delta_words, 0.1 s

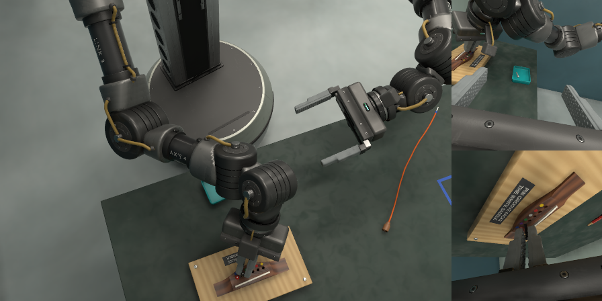R 39 814 67, -15 82 -56, 93 -7 -35, 6. L 174 734 313, -91 21 -35, -36 0 93, 110. Camera 868, 0 94 35, 100 0 0

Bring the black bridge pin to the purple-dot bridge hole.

R down 3 close 6
